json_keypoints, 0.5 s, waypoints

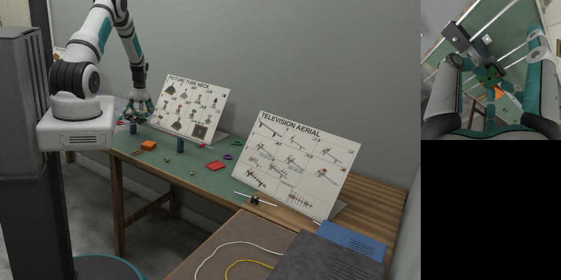R 260 548 111, 0 0 -100, 67 -74 0, 39, tips 0 -28 133, 93 -30 143, 16 22 133, -16 22 133, -102 -33 139. Base. Camera 229 -1012 676, 23 89 -40, 97 -22 7
{"arm": {"points": [259.4, 547.6, 231.2, 240.3, 569.6, 111.2, 279.5, 526.1, 111.3], "thumb": [0.0, -27.6, 133.3], "index": [93.5, -30.4, 143.4], "middle": [16.0, 22.3, 133.3], "ring": [-15.7, 21.7, 132.9], "little": [-101.7, -33.4, 138.6]}, "base": [0.0, 0.0, 0.000]}

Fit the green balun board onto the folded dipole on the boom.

{"arm": {"points": [259.9, 546.3, 219.9, 245.3, 562.0, 99.8, 275.3, 530.8, 99.9], "thumb": [0.0, -22.8, 130.7], "index": [94.0, -30.8, 143.0], "middle": [15.9, 19.2, 131.8], "ring": [-15.5, 17.5, 130.9], "little": [-102.2, -32.9, 138.3]}, "base": [0.2, 0.0, 0.000]}
